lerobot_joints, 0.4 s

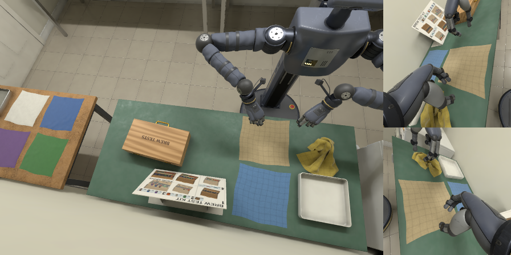R joints 75 87 -80 134 84 -50 4, 394 -253 969, 0 0 -100, 71 70 0, 37, tips 15 22 124, 23 75 125, 6 74 125, -10 40 66, -22 39 60. L joints 85 33 -91 134 53 -71 62, 376 -6 969, 0 0 -100, -70 71 1, 36, tips 15 -22 124, 24 -73 125, 7 -74 125, -10 -40 66, -22 -39 59. Torso joints 689. Base. Camera 843 -422 1960, -33 -15 -93, -16 98 -10
{"right_j1.pos": 75.2, "right_j2.pos": 86.7, "right_j3.pos": -80.3, "right_j4.pos": 134.5, "right_j5.pos": 83.5, "right_j6.pos": -50.3, "right_j7.pos": 3.9, "right_grip.pos": 39, "right_thumb_x.pos": 15.1, "right_thumb_y.pos": 21.8, "right_thumb_z.pos": 124.2, "right_index_x.pos": 23.4, "right_index_y.pos": 74.6, "right_index_z.pos": 125.0, "right_middle_x.pos": 6.2, "right_middle_y.pos": 73.7, "right_middle_z.pos": 125.3, "right_ring_x.pos": -9.7, "right_ring_y.pos": 40.4, "right_ring_z.pos": 65.8, "right_little_x.pos": -21.5, "right_little_y.pos": 39.0, "right_little_z.pos": 59.8, "left_j1.pos": 85.4, "left_j2.pos": 32.7, "left_j3.pos": -90.9, "left_j4.pos": 134.4, "left_j5.pos": 53.2, "left_j6.pos": -70.8, "left_j7.pos": 61.6, "left_grip.pos": 37, "left_thumb_x.pos": 15.1, "left_thumb_y.pos": -22.4, "left_thumb_z.pos": 124.0, "left_index_x.pos": 23.5, "left_index_y.pos": -72.6, "left_index_z.pos": 125.3, "left_middle_x.pos": 6.6, "left_middle_y.pos": -73.6, "left_middle_z.pos": 124.8, "left_ring_x.pos": -9.9, "left_ring_y.pos": -40.0, "left_ring_z.pos": 65.7, "left_little_x.pos": -21.5, "left_little_y.pos": -39.3, "left_little_z.pos": 59.2, "t1.pos": 688.6, "forward.pos": 0.0, "left.pos": 0.0, "turn_left.pos": 0.0}

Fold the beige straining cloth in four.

{"right_j1.pos": 66.7, "right_j2.pos": 90.8, "right_j3.pos": -86.3, "right_j4.pos": 136.6, "right_j5.pos": 72.8, "right_j6.pos": -39.7, "right_j7.pos": 4.8, "right_grip.pos": 38, "right_thumb_x.pos": 15.1, "right_thumb_y.pos": 21.4, "right_thumb_z.pos": 123.9, "right_index_x.pos": 23.4, "right_index_y.pos": 72.9, "right_index_z.pos": 125.3, "right_middle_x.pos": 6.2, "right_middle_y.pos": 72.8, "right_middle_z.pos": 125.1, "right_ring_x.pos": -9.9, "right_ring_y.pos": 40.4, "right_ring_z.pos": 66.5, "right_little_x.pos": -20.6, "right_little_y.pos": 39.0, "right_little_z.pos": 59.3, "left_j1.pos": 77.0, "left_j2.pos": 28.3, "left_j3.pos": -96.6, "left_j4.pos": 133.9, "left_j5.pos": 39.6, "left_j6.pos": -72.4, "left_j7.pos": 67.0, "left_grip.pos": 38, "left_thumb_x.pos": 15.4, "left_thumb_y.pos": -21.2, "left_thumb_z.pos": 124.4, "left_index_x.pos": 23.3, "left_index_y.pos": -72.4, "left_index_z.pos": 125.1, "left_middle_x.pos": 6.6, "left_middle_y.pos": -72.6, "left_middle_z.pos": 125.6, "left_ring_x.pos": -9.9, "left_ring_y.pos": -40.2, "left_ring_z.pos": 66.4, "left_little_x.pos": -21.4, "left_little_y.pos": -39.3, "left_little_z.pos": 60.0, "t1.pos": 688.7, "forward.pos": 0.0, "left.pos": 0.0, "turn_left.pos": 0.0}
